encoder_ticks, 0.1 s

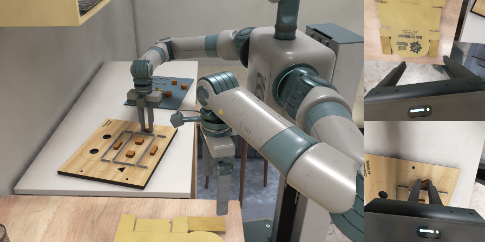R joints 69 50 -75 125 79 -97 7, 485 -238 32, 0 0 -100, -91 42 0, 23. L joints 107 78 -84 141 109 -101 65, 353 366 207, 0 0 -100, 0 -100 0, 128. Torso joints 699. Base. Camera 516 980 761, -12 -86 -50, -99 16 -3
2837,2620,1198,3472,2943,948,2130,23,3262,2932,1087,3652,3293,904,2793,128,699,0,0,2048

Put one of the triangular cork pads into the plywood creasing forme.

2835,2620,1196,3471,2941,949,2129,0,3263,2930,1088,3650,3296,903,2793,128,698,0,0,2048
